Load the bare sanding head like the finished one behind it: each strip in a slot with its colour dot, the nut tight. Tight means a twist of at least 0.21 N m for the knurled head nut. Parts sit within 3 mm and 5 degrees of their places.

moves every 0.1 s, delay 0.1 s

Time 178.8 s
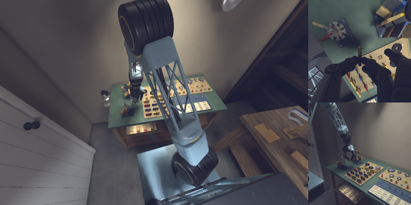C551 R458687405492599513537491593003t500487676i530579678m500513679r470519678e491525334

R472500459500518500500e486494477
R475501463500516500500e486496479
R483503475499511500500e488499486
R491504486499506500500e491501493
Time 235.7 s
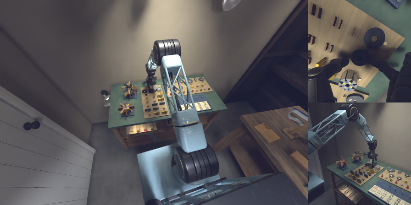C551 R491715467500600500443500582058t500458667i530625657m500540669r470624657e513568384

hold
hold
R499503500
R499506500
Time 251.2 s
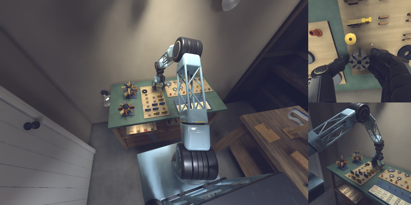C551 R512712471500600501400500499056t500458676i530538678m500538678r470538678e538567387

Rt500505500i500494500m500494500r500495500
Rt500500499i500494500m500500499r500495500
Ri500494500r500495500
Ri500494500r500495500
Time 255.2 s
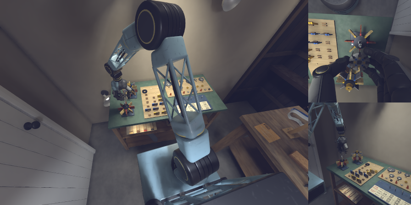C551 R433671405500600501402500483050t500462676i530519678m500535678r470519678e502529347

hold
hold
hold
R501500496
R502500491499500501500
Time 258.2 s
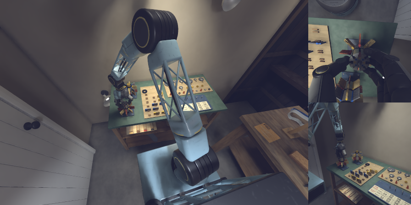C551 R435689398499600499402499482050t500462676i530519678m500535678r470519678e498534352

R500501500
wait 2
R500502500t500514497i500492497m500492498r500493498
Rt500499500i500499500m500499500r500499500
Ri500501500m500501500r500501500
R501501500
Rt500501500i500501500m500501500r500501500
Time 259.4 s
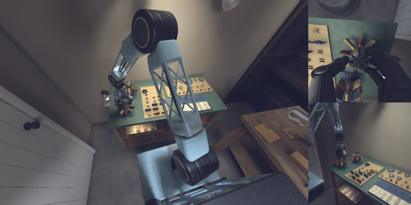C551 R435687398499600499402499482061t500456676i530525679m500541678r470525678e499533351

R505467501500503501500t500487500i500522499m500511500r500523500
R515469504499509500500t500492500i500516500m500507500r500515500
R528481507498518500500t500498500m500503500
R542494512498528501500t500501500i500503500m500499500
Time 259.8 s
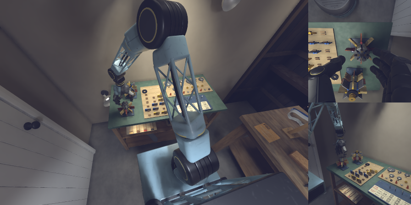C551 R439676399498600498400498491081t500445676i530546678m500550678r470546678e504528347

R551503515498533502500t500502500m500498500
R548513514498531502500t500503500m500497500
R538520512498525502500t500503500
R523518507499515501500t500504500
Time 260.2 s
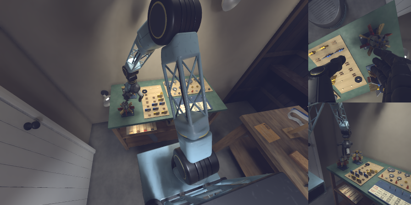C551 R459680405494600497408495538077t500447676i530547678m500548678r470547678e512525346

R511511503499507500500
R502504500
hold
hold
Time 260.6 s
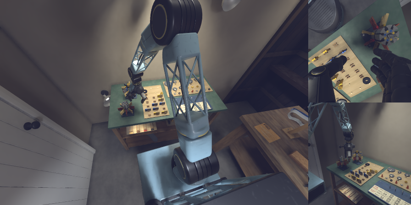C551 R462683405493600497410495544074t500450676i530547678m500548678r470547678e513526348

hold
R500500500t500519500i500516499m500489500r500489500
Rt500517501i500516500m500490501r500491501
Rt500516501i500516499m500490501r500491501
Rt500516500i500511500m500490501r500491501
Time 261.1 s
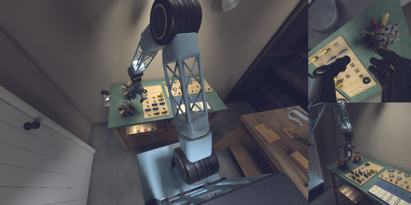C551 R462683405493600497410496544053t500463677i530560678m500540679r470539679e513526348

Rt500516499i500509500m500489500r500490500
Rt500513499i500507500m500489499r500489500
Ri500506500m500488499r500489499
Ri500506500r500489499
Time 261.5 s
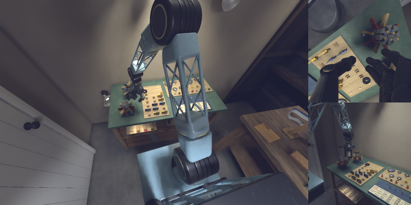C551 R462683405493600497410496544023t500479676i530571678m500526679r470527679e513526348

Ri500505500r500492499
Ri500505500
hold
Rr500499500
R501500500
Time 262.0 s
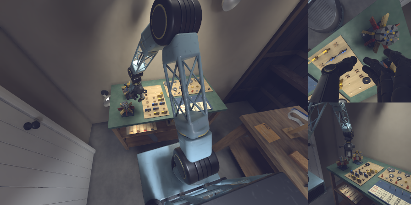C551 R462683405493600497410496544016t500481676i530578678m500521678r470519678e513526348

R506500501500504500500i500501500
R514500504500509501500
R531502509500520502500
R550506514499532503500
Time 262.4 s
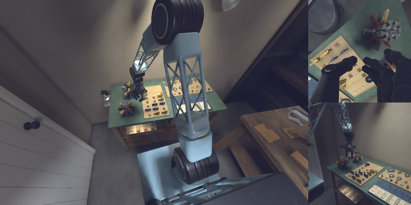C551 R469683407492600498418494557016t500481676i530579678m500521678r470519678e516525348

R562516517499540503500
R565528518500543503500
R560542516500540503500
R552549514501534503500
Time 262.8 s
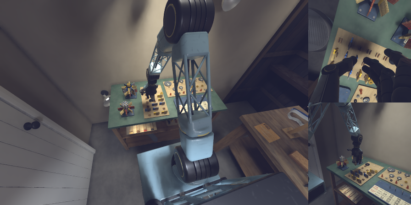C551 R494694414487599503464492593016t500481676i530579678m500521678r470519678e524528354

R534547510501522502500
R516539504501510501500
R504525500501503500500
R500513500
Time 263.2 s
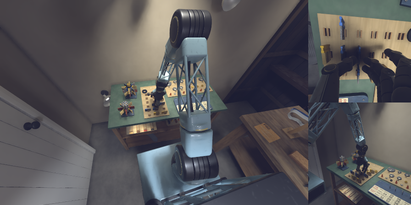C551 R504711417486599507485491598016t500481676i530579678m500521678r470519678e529538365

hold
hold
hold
hold
Rt500506500m500490499
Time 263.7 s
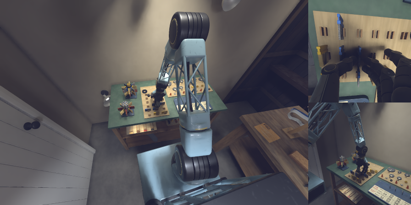C551 R503712417486599507484491598016t500481676i530579678m500521678r470519678e528538366

hold
Rm500490499
Rt500503500m500494499
Rt500502500m500495499
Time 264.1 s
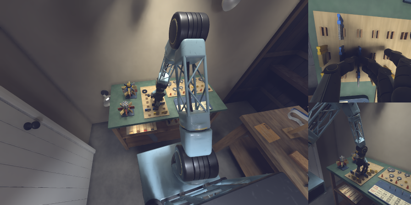C551 R503712417486599507484491598002t500486676i530579678m500511678r470519678e528538365

Rt500504500m500492498
Rt500505499m500490496
Rt500506498m500489495
Rt500507497m500488494
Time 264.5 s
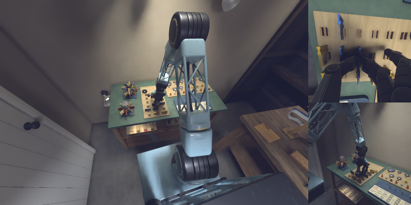C551 R503711417486599507484491598000t500486677i530579678m500510678r470519678e528538365

Rt500508497m500488494
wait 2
R500495500
R499486499500501500500
R496469498500504500500
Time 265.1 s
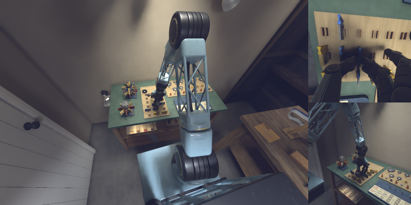C551 R503709417486599507485491598000t500487676i530579678m500510677r470519678e528537364

R491457496500508500500
R484458493500514500500
R479467491500518500500
R477472490499520500500
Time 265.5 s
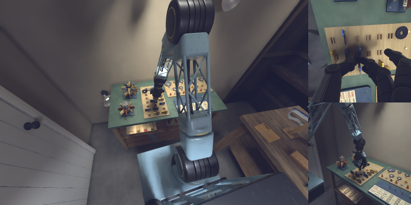C551 R497693414488599510503490599000t500487676i530579678m500510677r470519678e521525350

R477473490499520500500
R477474491500520499500
R477477491500519499500
R477479490500519500500
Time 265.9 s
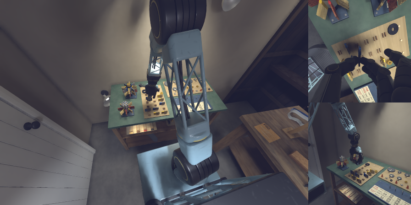C551 R488682410491599513532491594000t500487676i530579678m500510677r470519678e509519336

R478479491500519500500
R478479491500519500500
R477480491500519500500
R476484490500520499500
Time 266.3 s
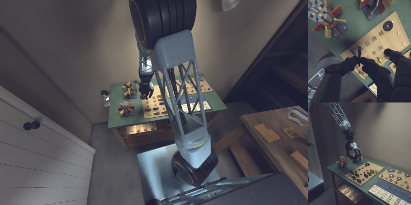C551 R479673407495599515557491582000t500487676i530579678m500510677r470519678e500516324

R475487490500521499500
R474489490500522500500
R475489490500522500500
R475491490500523500500
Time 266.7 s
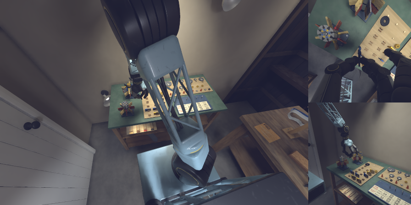C551 R468668402500599516580491560000t500487676i530579678m500510677r470519678e489516314

R471495489500525500500
R468499487500527500500
R467500486500529500500
R464500485500531500500
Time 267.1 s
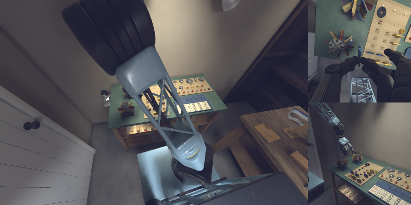C551 R455667397506599514596491525000t500487676i530579678m500510677r470519678e476520305

R460500484500535500500
R457501483499537500500
R455504483499539500500
R455507483500540500500
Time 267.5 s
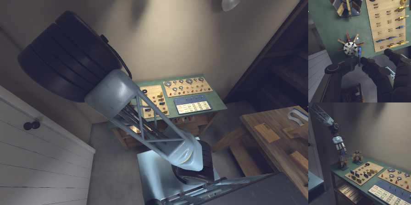C551 R440667391512599510597491479000t500487676i530579678m500510677r470519678e464527298

R464515486500532500500
R478523491500520500500
R492522497500509500500
R498514499
